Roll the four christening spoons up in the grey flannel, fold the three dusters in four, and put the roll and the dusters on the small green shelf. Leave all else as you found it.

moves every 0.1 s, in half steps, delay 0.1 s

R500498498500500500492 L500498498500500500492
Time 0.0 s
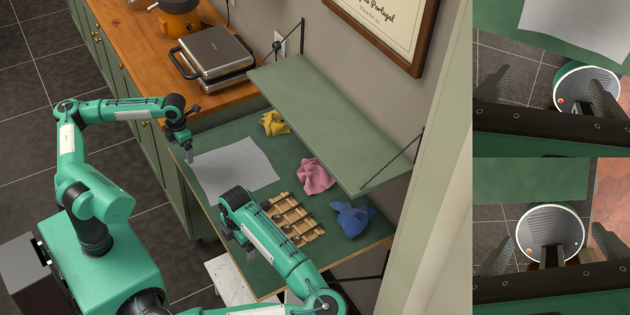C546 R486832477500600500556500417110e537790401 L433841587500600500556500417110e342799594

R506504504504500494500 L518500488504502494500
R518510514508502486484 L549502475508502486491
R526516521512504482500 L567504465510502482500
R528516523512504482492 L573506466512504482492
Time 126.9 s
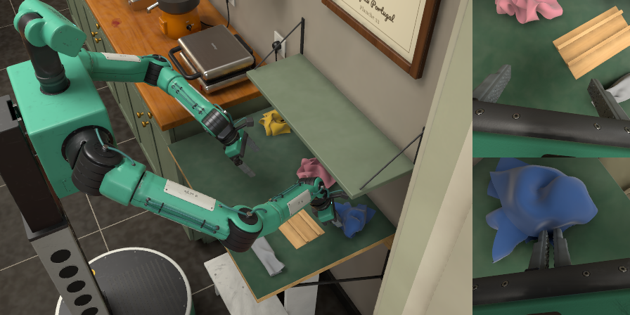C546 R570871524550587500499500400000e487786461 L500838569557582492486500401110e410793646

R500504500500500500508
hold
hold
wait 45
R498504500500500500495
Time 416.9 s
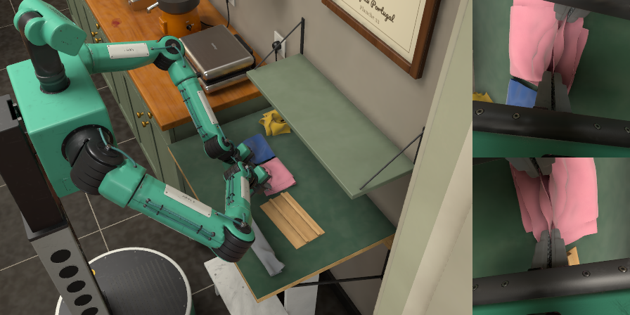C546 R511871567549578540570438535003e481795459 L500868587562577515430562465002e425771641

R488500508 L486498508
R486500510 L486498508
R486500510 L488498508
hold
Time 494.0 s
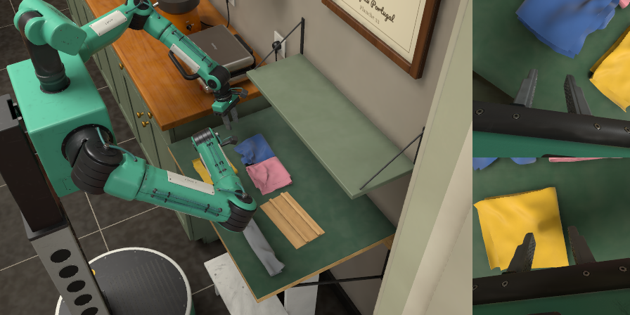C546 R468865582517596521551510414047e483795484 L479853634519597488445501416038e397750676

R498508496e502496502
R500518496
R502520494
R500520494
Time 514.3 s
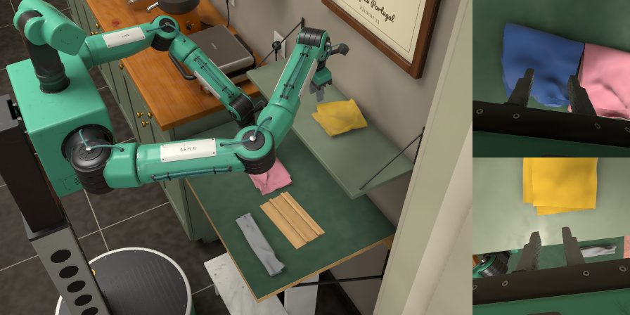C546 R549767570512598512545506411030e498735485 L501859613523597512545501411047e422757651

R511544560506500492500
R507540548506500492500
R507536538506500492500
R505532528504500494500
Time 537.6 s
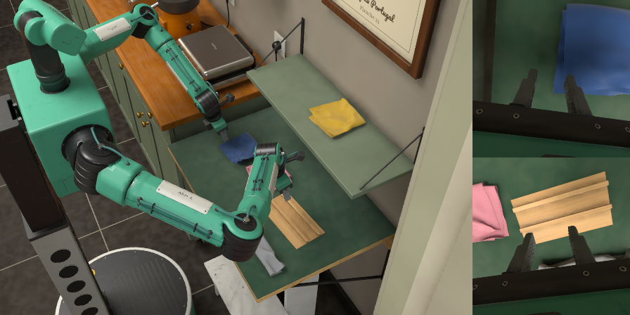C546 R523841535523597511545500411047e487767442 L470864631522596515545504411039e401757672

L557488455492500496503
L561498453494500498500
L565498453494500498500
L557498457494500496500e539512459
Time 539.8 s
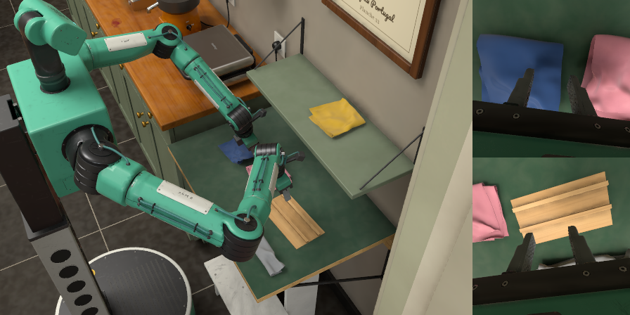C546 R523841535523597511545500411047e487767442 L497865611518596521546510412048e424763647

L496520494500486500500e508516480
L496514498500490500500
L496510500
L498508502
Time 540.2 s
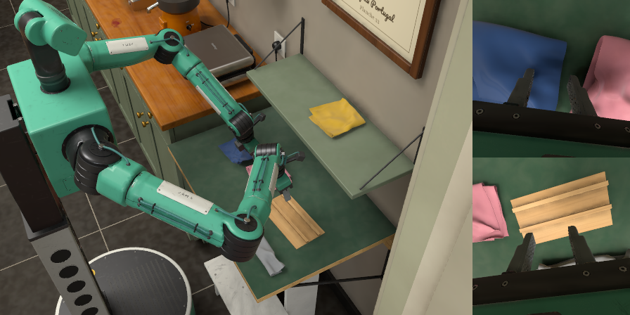C546 R523841535523597511545500411047e487767442 L496870610516596523555511417048e425766644

L498508502
L498506500
L498506500
L498504500
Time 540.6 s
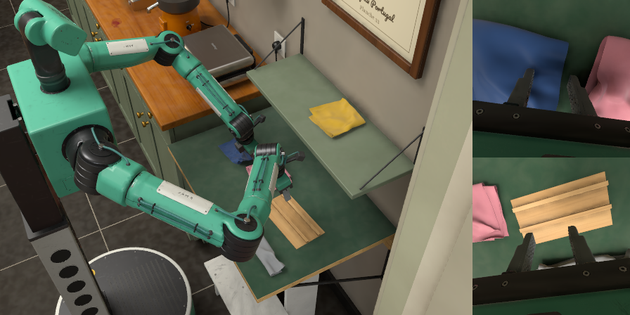C546 R523841535523597511545500411047e487767442 L496872610516596523556511418048e425767643

L496504500500500500495
L496504502
L494504504502500500493
L494504506
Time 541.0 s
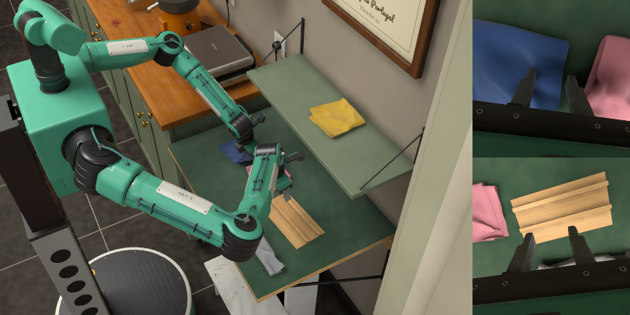C546 R523841535523597511545500411047e487767442 L496872610516596523556510417043e425768643

L494502508502500502494
L492502510
L492502508502500502496
L492502510
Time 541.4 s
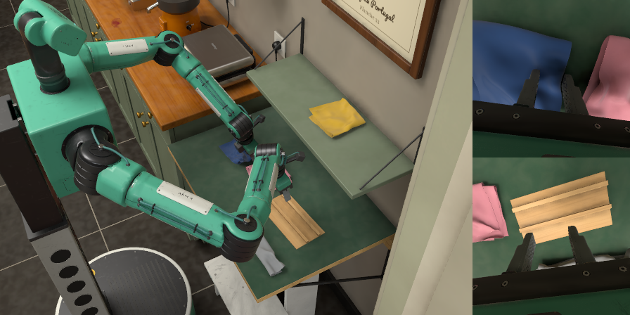C546 R523841535523597511545500411047e487767442 L496872610516596523555511417033e425768644

L494502508502500502495
L492502510504500502500
L494502508504500500495
L492502508
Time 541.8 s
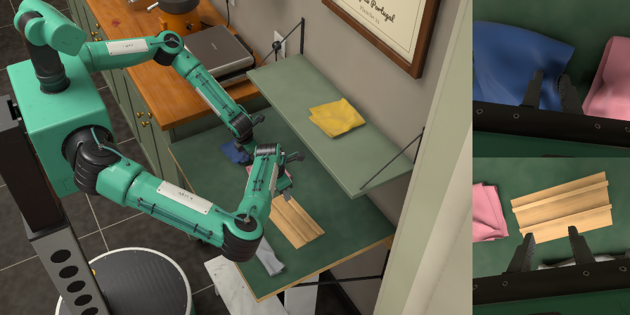C546 R523841535523597511545500411047e487767442 L495872611515596524555513418024e424767644

L494500508500500502495
L494500508
L494502506500500500493
L492500510500500500493
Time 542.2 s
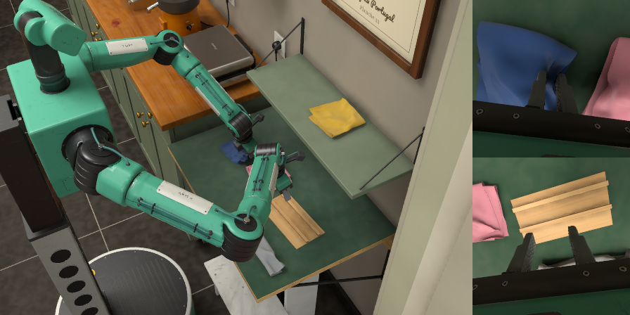C546 R523841535523597511545500411047e487767442 L495872613514596525555514418014e424767644

L492500510
L494500508500500500495
hold
hold
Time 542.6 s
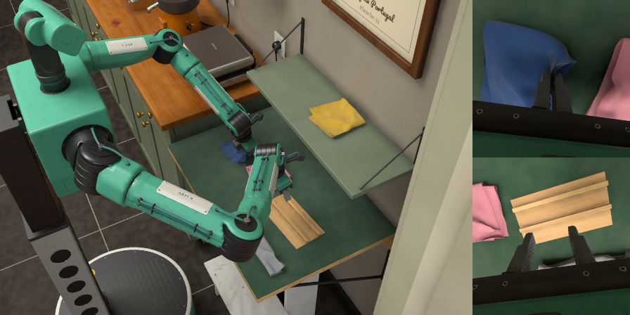C546 R523841535523597511545500411047e487767442 L494872614514596525555514418004e423767646

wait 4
L494494504498500498500
L492486506496500496500
L492480506494500496500
L492478504494500496500e494482516
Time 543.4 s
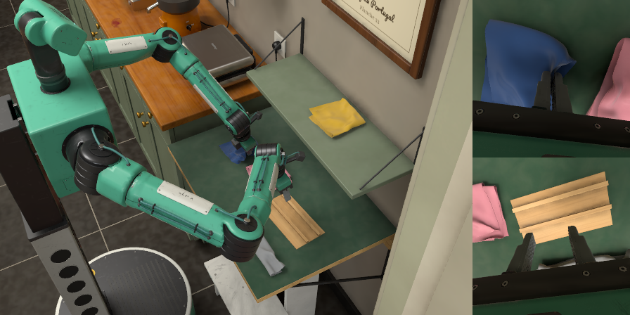C546 R523841535523597511545500411047e487767442 L493871614515596524555512417004e422766648

L492476504494500496500
L492472506494500496500
L492472508494500496500
L492470508494500496500
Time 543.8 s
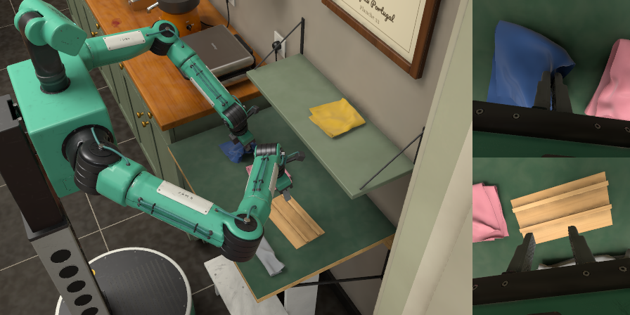C546 R523841535523597511545500411047e487767442 L492866615518596520555506417004e420762652

L490468508494500496500
L490468508494500498500
L492480504496500498500
hold
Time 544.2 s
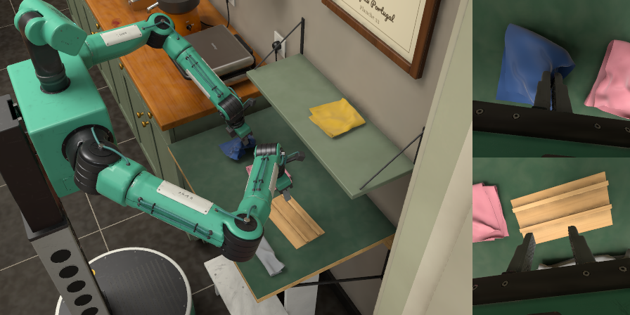C546 R523841535523597511545500411047e487767442 L490859617521597515555501417004e416758658

hold
hold
hold
L490480506
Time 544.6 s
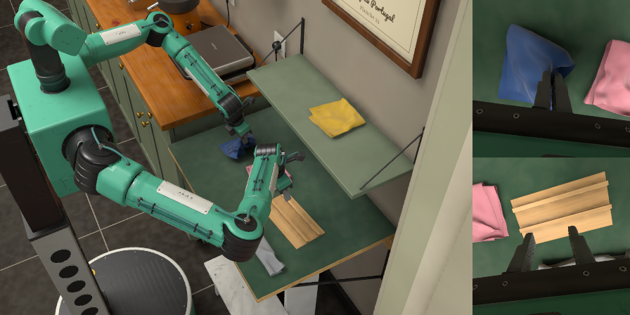C546 R523841535523597511545500411047e487767442 L490859617521597515555501417004e416758659

L484462512
L482456512e486470520
L480458510e492470514
L482458506
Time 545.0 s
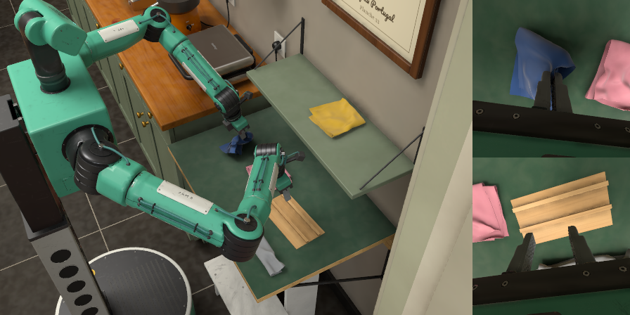C546 R523841535523597511545500411047e487767442 L488852619522596515555500417004e413753662

L482458500
L482458496
L480458494500504500500
L478458492500506500500
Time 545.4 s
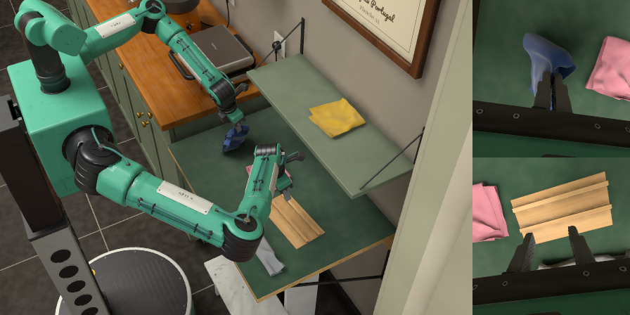C546 R523841535523597511545500411047e487767442 L484843619522596515555501417004e410747666

L476458489500504500500e494474508
L476456489500504502500e492472508
L476456489500506502500e492472506
L476456487500510500500
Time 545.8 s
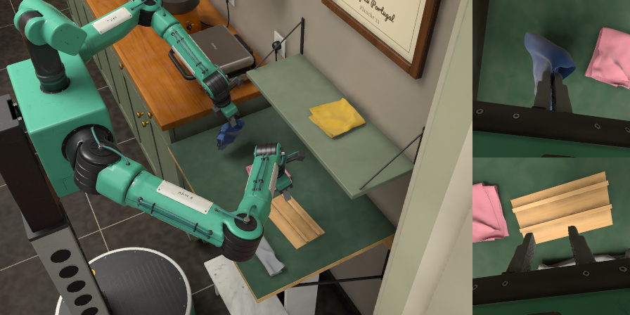C546 R523841535523597511545500411047e487767442 L480834617522597514552501415004e408741668

L476454483500516500500
L478448482498518500500
L478450480498518500500
L481448476500518500500
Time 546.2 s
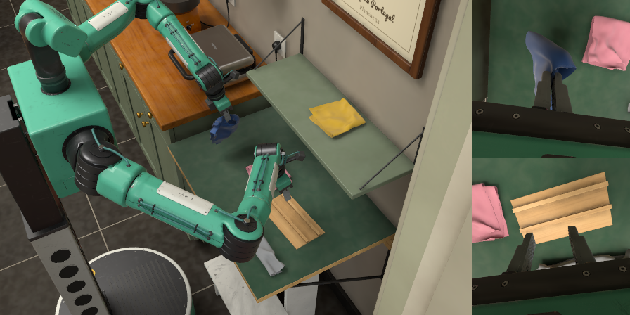C546 R523841535523597511545500411047e487768442 L475824613523597512543501410004e404735670

L481452476500516500500e496470500
L488470486500510500500
hold
hold
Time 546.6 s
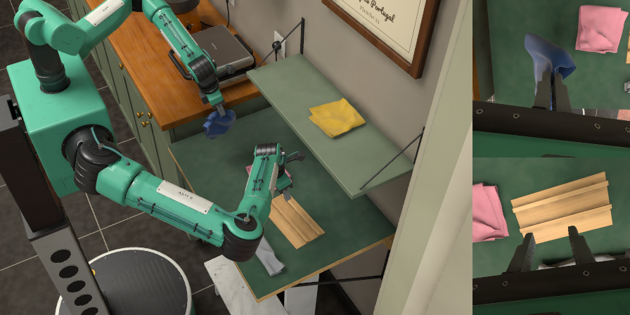C546 R523841535523597511545500411047e487767442 L472815609525597509533500405004e403729671

hold
L496498500
hold
hold
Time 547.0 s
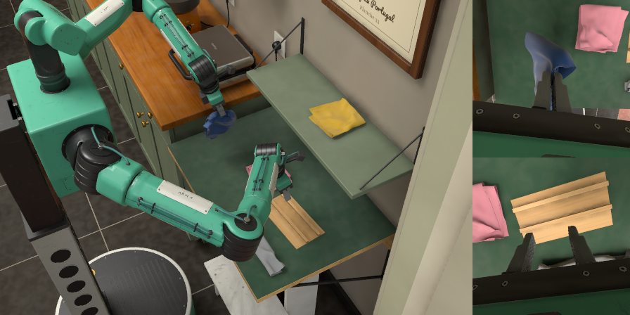C546 R523841535523597511545500411047e487767442 L472815609524597509532500405004e403729671

hold
hold
hold
hold
hold
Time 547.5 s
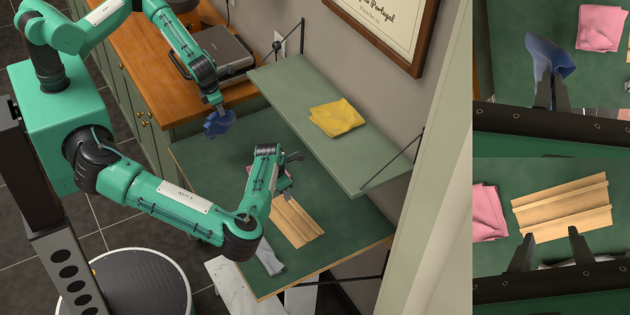C546 R523841535523597511545500411047e487767442 L472815609524597509533500405004e403729671

hold
L494478494500514500500
L490456490500528500500
L490446488500532500500
L490448488500530500500
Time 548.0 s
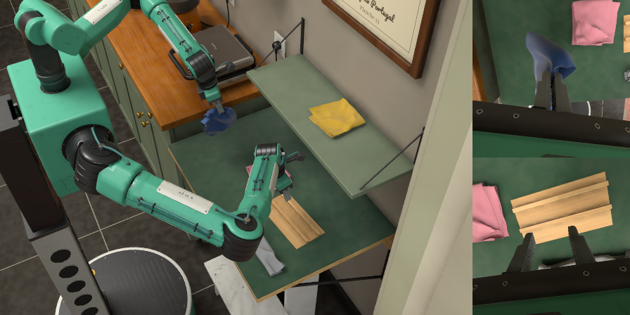C546 R523841535523597511545500411047e487767442 L471809607525597506520501402004e401727672

L494448490500530500500e486474504
L496448492500530500500e486474504
L496450492500530500500e486482506
L496450492500532500500e488484504
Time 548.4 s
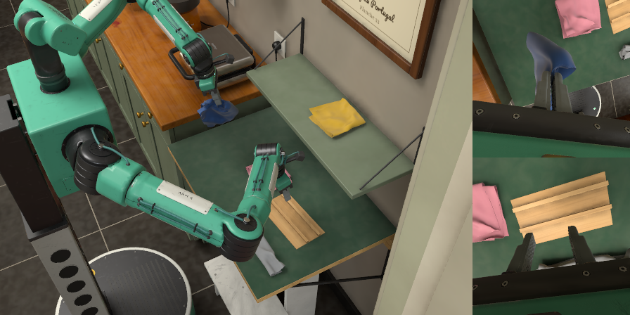C546 R523841535523597511545500411047e487767442 L470798605526597500497501400004e398721673

L498448492500532498500e488480502
L500448494500530498500
L502446494502530498500
L504446496504530496500
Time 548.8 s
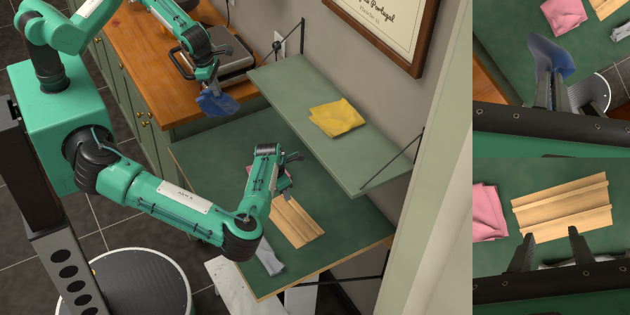C546 R523841535523597511545500411047e487767442 L470786603526596494473501404004e394716674

L506444496504530494500
L506442496506530494500
L508444498506528494500
L510446498504530494500e496484496
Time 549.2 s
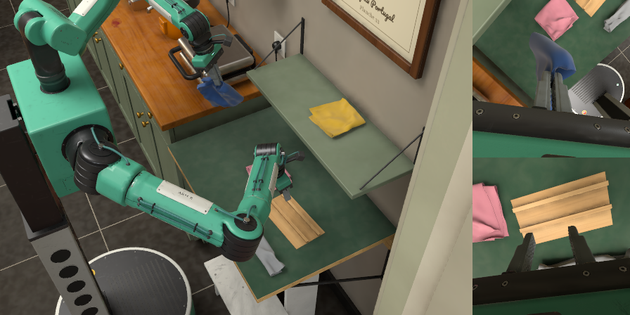C546 R523841535523597511545500411047e487767442 L472774602528596492452507412004e393713674

L512446500504530494500
L514450500504530492500
L516456500506528492500
L520460502508526492500
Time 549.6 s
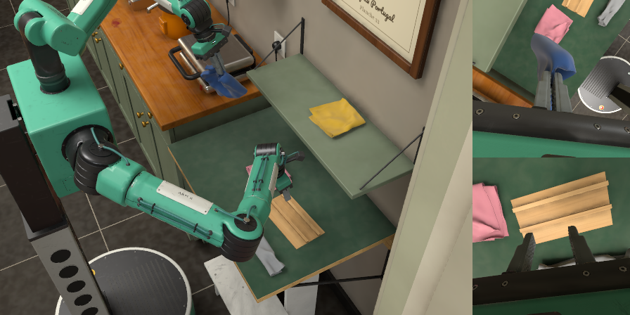C546 R523841535523597511545500411047e487767442 L476763602530595489434512426004e391710673

L532460507508524490500
L546462511510520488500e518490484
L560466517510520488500e524492481
L566472523510520488500e528500481
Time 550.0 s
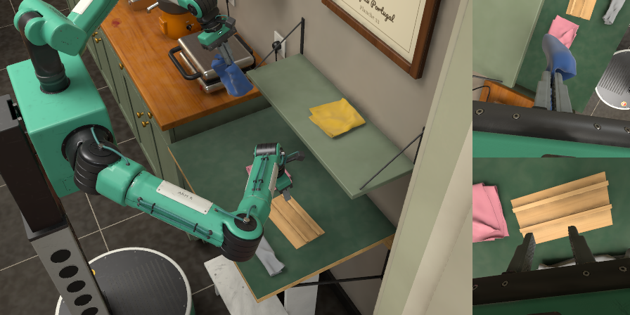C546 R523841535523597511545500411047e487767442 L484755604535593490424522439004e394708671

L565480527510518488500e528506483
L567488531510516486500e528510485
L567494533510510486500e528514485
L569498538508506488500e530514483
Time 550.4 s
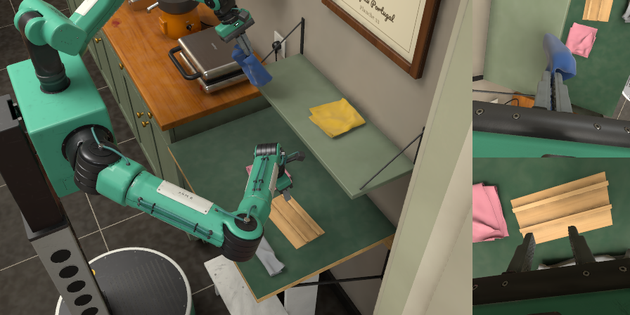C546 R523841535523597511545500411047e487767442 L500752611541591492419533452004e399708667

L571498538508506488500
L569498538508504488500
L565498535508504488500
L561498531506504488500
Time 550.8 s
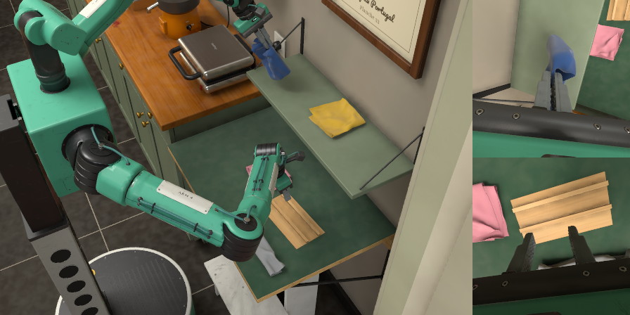C546 R523841535523597511545500411047e487767442 L516752619548588495419542458004e405711663

L553500529504502490500e531512477
L547502527504500494500e529510475
L543500525504500494500e529512475
L542502521502500494500
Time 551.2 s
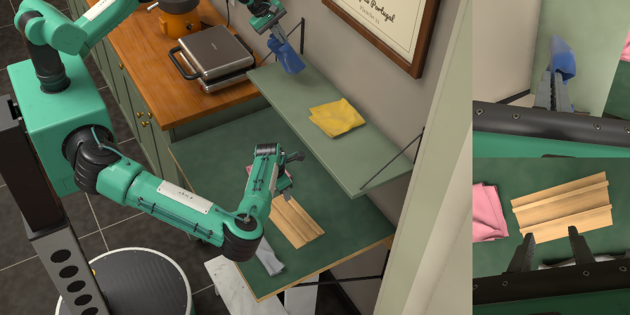C546 R523841535523597511545500411047e487767442 L528752625552585497421547461004e411714659

L540504521502500494500
L536504521502500494500
L532504519502498494500
L526504515
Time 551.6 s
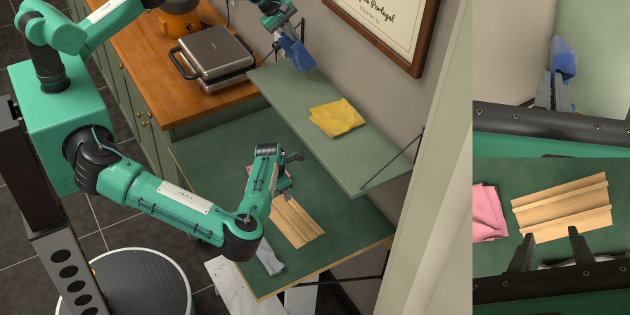C546 R523841535523597511545500411047e487767442 L537753630555583498423550461004e416717655

L512504508
L502500504
L496496502502500498500
hold
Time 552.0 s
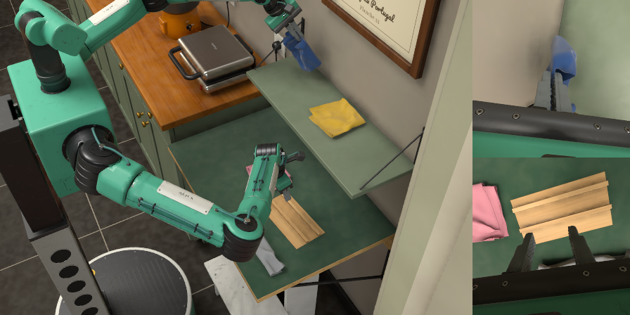C546 R523841535523597511545500411047e487767442 L541754631556583499424551461004e419719652

L496498502
hold
hold
hold
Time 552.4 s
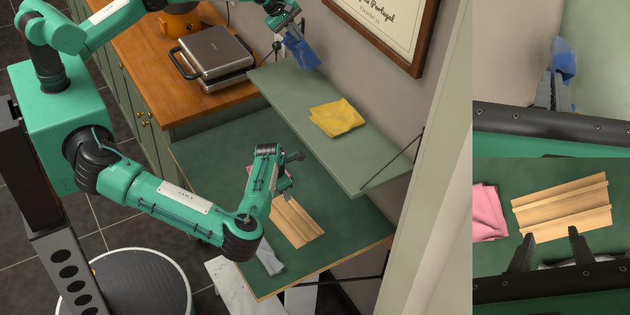C546 R523841535523597511545500411047e487767442 L541754631556583500424552462004e419719652

hold
hold
hold
hold
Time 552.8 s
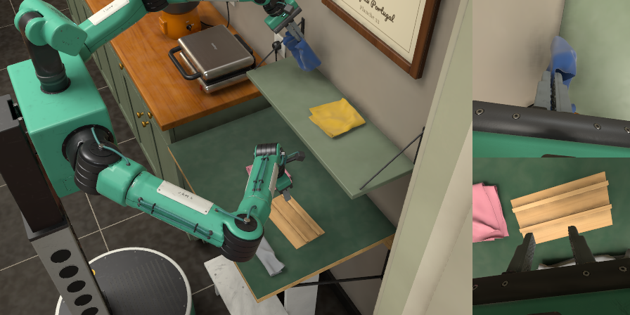C546 R523841535523597511545500411047e487767442 L541754631556583500424552462004e419719652

L512504508500500498500
L526512517500500496500
L526518515502500494500
L516518508
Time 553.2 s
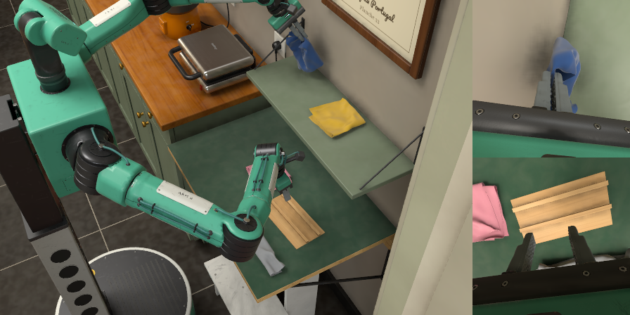C546 R523841535523597511545500411047e487767442 L545756633558582500424553461004e421721650

L500518502e506506494
L486518498
L480520496
L476524491
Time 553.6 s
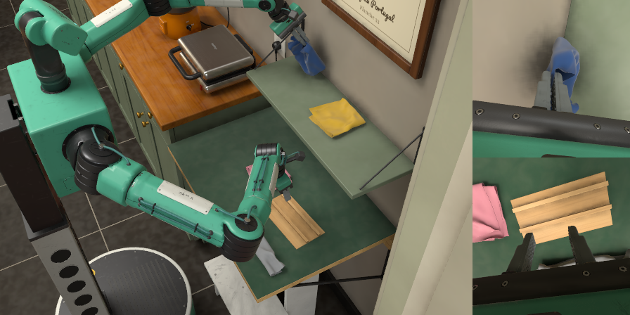C546 R523841535523597511545500411047e487767442 L545761633559581501425555462004e421722651

L472524487502502498500
L466522487502502496500
L462520485502500496500
L460518483502500496500
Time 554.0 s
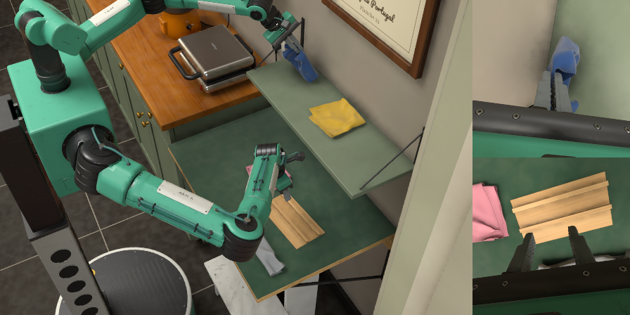C546 R523841535523597511545500411047e487767442 L539767630560580501426556463004e417723656

L462520483502500496500
L466522485500500496500
L468524487500500496500e488502514
L470522487502500496500
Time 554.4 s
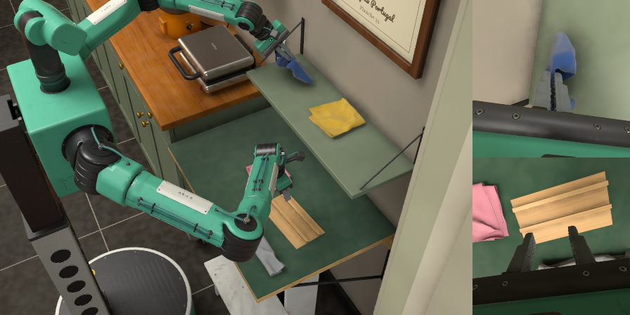C546 R523841535523597511545500411047e487767442 L532772627563578502428559463004e412723662

L470520487502500496500
L470524487502500496500
L472522489502500496500
L474522487502502496500
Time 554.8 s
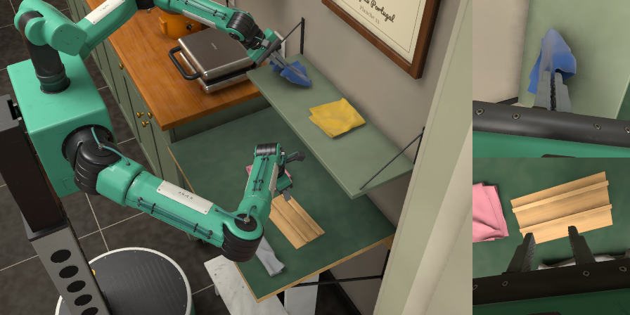C546 R523841535523597511545500411047e487767442 L526777624565576504430562464004e409723665

L474522489502502496500
L476522491502500496500
L476522491502500496500
L478520490502500496500
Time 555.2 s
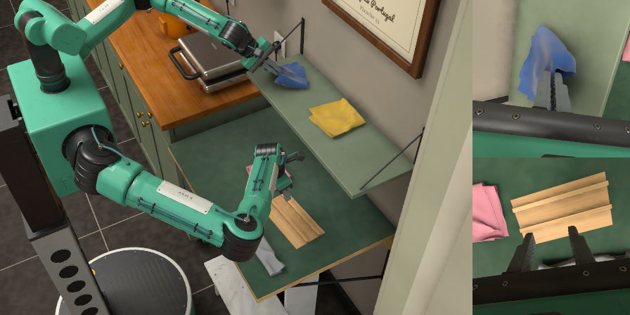C546 R523841535523597511545500411047e487767442 L522782622568574505432565466004e406725667

L480520492502500496500
L482518494502500496500
L484518494502500494500e500508502
L484516494
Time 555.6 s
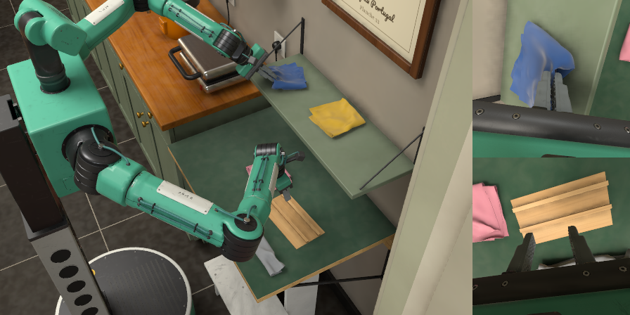C546 R523841535523597511545500411047e487767442 L518787620570571506434567467004e405728669

L490508496502500498500
hold
hold
hold
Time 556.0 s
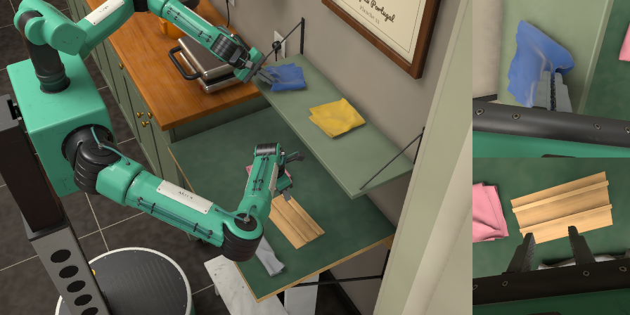C546 R523841535523597511545500411047e487767442 L517789619571570506435568467004e405728669

L496498500500500500510
L496498502500500500506
hold
hold
hold
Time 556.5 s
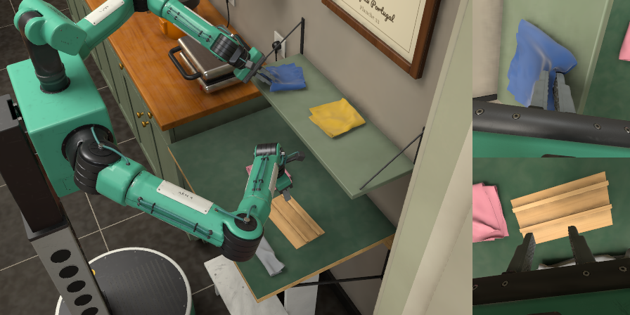C546 R523841535523597511545500411047e487767442 L517789619571570506435568467009e405728669

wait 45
L498498500500500500509
hold
hold
hold
hold
hold
L494498498
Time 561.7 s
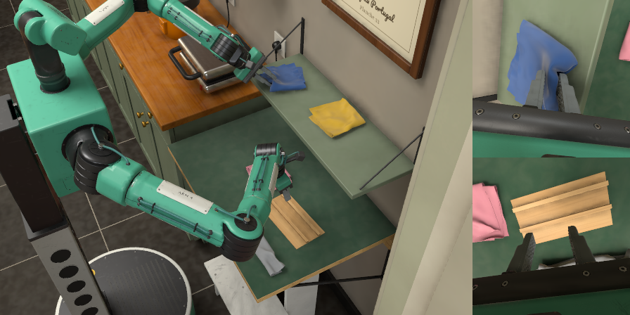C546 R523841535523597511545500411047e487767442 L517789619571571506435568467018e405728669

L488498496
L482498494
L476498491
L472498487
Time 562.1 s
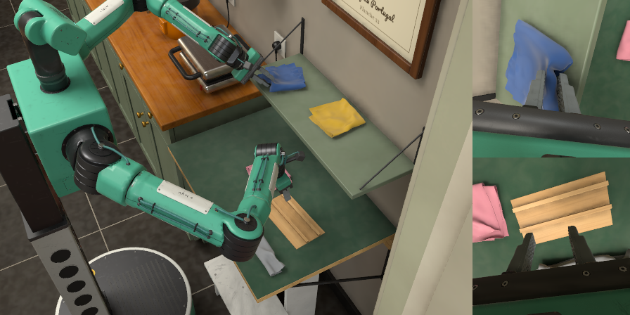C546 R523841535523597511545500411047e487767442 L514789618571571507435568467018e404728670

L470498487
L470494487
L470488489498500504500
L470480491496500506500
